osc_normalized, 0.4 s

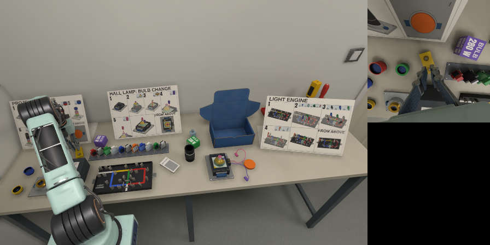R 575 314 65, -1 1 -100, 35 -94 -1, 12. Base. Camera -202 -294 896, 73 -2 -68, -8 -100 -5

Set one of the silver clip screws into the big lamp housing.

[-0.048, -0.019, -0.063, 0.000, 0.000, 0.000, 0.82, 0.000, 0.000, 0.000]
